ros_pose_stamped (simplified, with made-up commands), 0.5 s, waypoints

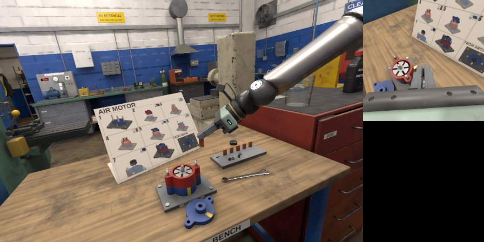R 502 -404 160, 77 -27 -57, -33 -94 -1, 4. Base. Camera 623 102 377, -11 -95 -29, -98 15 -11
pose: {position: {x: 0.5015, y: -0.4038, z: 0.1603}, orientation: {x: 0.874, y: -0.151, z: 0.455, w: 0.075}}
gripper: {position: 0.0037}
base: {forward: 0.0000, left: 0.0000, turn_left: 0.000}

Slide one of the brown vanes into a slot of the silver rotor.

pose: {position: {x: 0.5654, y: -0.3335, z: 0.1447}, orientation: {x: 0.817, y: -0.345, z: 0.426, w: 0.180}}
gripper: {position: 0.0002}
base: {forward: -0.0001, left: 0.0000, turn_left: 0.000}
